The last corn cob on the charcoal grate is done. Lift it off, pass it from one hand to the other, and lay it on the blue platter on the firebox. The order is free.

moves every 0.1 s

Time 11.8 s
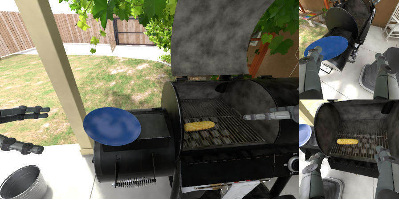C532 R602569337469564570594511531126t500425646i512574647m488574647e640595230 L426561312574552543548503413126t500575645i512426647m488426647e362599227

R500499499 L500499499
R497504504500502502500t500506500i500494500m500494500
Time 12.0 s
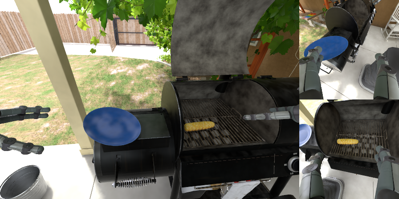C532 R602570338469564570594512531126t500425646i512573647m488573647e640595230 L426561312574552543548503413126t500575645i512426647m488426647e362599227

R493513511499505505500t500512500i500489500m500489500
R490520516497509508500t500511500i500489500m500489500
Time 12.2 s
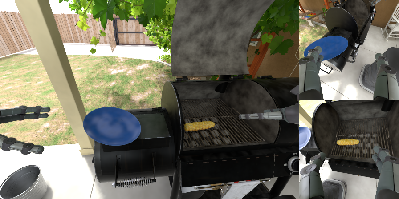C532 R600573341469564571595517526114t500434646i512565647m488565647e640595230 L426561312574552543548503413126t500575645i512426647m488426647e362599227

R490521517496512510500t500509499i500490499m500490499
R490520516496513512500t500507500i500489500m500489500
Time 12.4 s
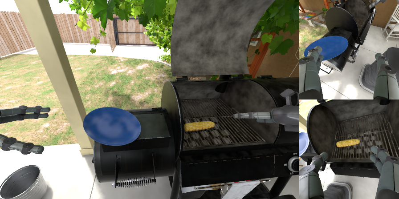C532 R598578345471564571595525516103t500439646i512559647m488559647e640595231 L426561312574552543548503413126t500575645i512426647m488426647e362599227

R490519515497514512500t500506500i500489500m500489500
R491517513497514512500t500506500i500488500m500488500
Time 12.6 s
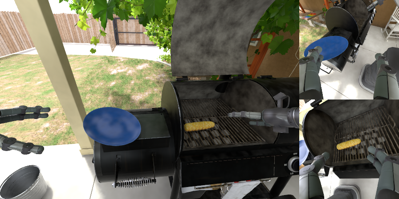C532 R596583349473563573594534505093t500442646i512553647m488553647e640595231 L426561312574552543548503413126t500575645i512426647m488426647e362599227

R492516513496514513500t500506500i500490500m500490500
R493515512496514513500t500507500i500496500m500496500
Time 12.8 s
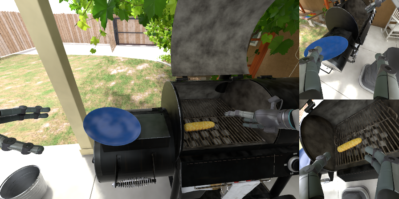C532 R594586352474563573590543494083t500446646i512546647m488546647e640595232 L426561312574552543548503413126t500575645i512426647m488426647e362599227

R493515512496513512500t500508500i500497500m500497500
R493514511496513512500t500503500i500499500m500499500
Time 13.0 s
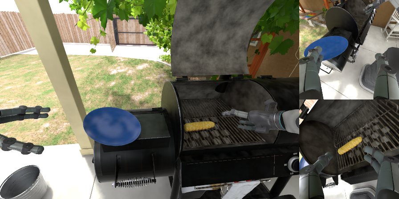C532 R593589354475563574586549487079t500449646i512546647m488546647e640595234 L426561312574552543548503413126t500575645i512426647m488426647e362599227

R493513511496514512500t500506500i500491499m500491499
R493513510496514512500t500500499i500499500m500499500
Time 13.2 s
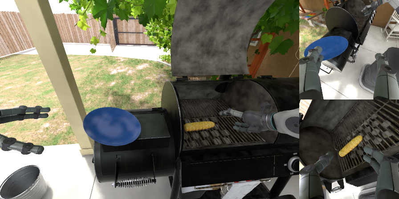C532 R592592357477563574579556476075t500451646i512544647m488544647e640594235 L426561312574552543548503413126t500575645i512426647m488426647e362599227

R494512510496514512500t500502500i500498500m500498500
R494512510496514512500t500502500i500503500m500503500
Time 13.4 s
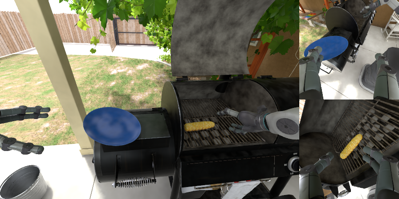C532 R590596360480564575568564464072t500453646i512542647m488542647e640594237 L426561312574552543548503413126t500575645i512426647m488426647e362599227

R494511509497513512500
R494511509497513512500
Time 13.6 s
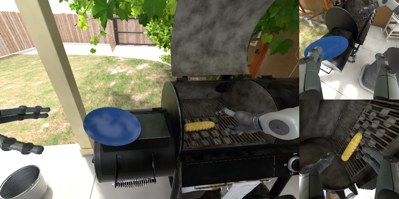C532 R589599362482564575558568456072t500454646i512544646m488544646e640594239 L426561312574552543548503413126t500575645i512426647m488426647e362599227

R494512509496514512500
R494511509496514512500
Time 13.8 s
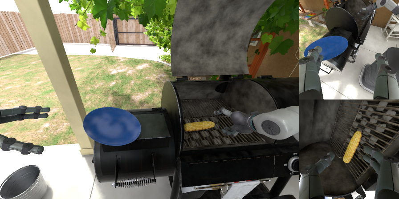C532 R587602364484565575547572448072t500455646i512544646m488544646e640595242 L426561312574552543548503413126t500575645i512426647m488426647e362599227

R494511509496514513500
R495510509496513513500
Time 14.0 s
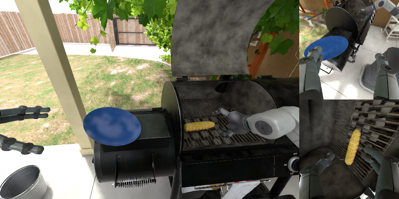C532 R586605367485565574534574442072t500455646i512544646m488544646e638596244 L426561312574552543548503413126t500575645i512426647m488426647e362599227

R495510509496513512500
R495509507497512510500
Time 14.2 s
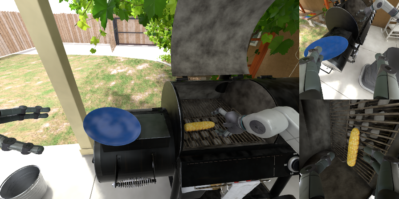C532 R585607369487566574522575437072t500455646i512544646m488544646e636599247 L426561312574552543548503413126t500575645i512426647m488426647e362599227

R496507506497510509500
R497504503498507506500
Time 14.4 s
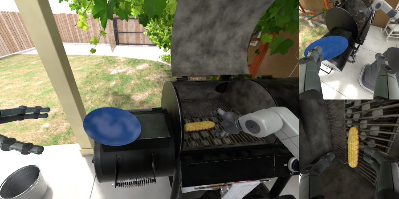C532 R584609370488567573513574434072t500455646i512544646m488544646e634601249 L426561312574552543548503413126t500575645i512426647m488426647e362599227

hold
R500499499
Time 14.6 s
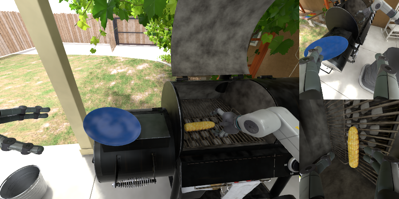C532 R584609370488567573511574434072t500455646i512544646m488544646e634602250 L426561312574552543548503413126t500575645i512426647m488426647e362599227

hold
hold
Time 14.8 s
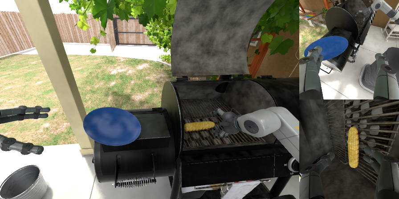C532 R584609370488567573511574434072t500455646i512544646m488544646e634602250 L426561312574552543548503413126t500575645i512426647m488426647e362599227

hold
hold
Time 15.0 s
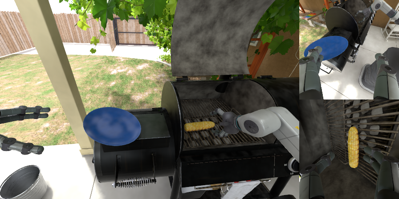C532 R584609370488567573511574434072t500455646i512544646m488544646e634602250 L426561312574552543548503413126t500575645i512426647m488426647e362599227

R500497498
hold
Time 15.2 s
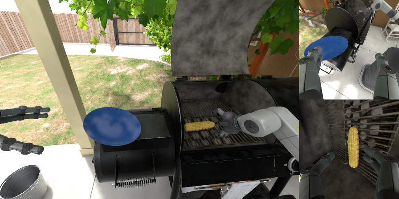C532 R584609370488567573511574434072t500455646i512544646m488544646e634602250 L426561312574552543548503413126t500575645i512426647m488426647e362599227

R501498498
hold
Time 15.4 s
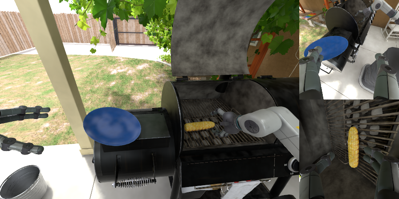C532 R584609370488567573511574434072t500455646i512544646m488544646e634602250 L426561312574552543548503413126t500575645i512426647m488426647e362599227

hold
R494507505496500500500t500503500i500496500m500496500
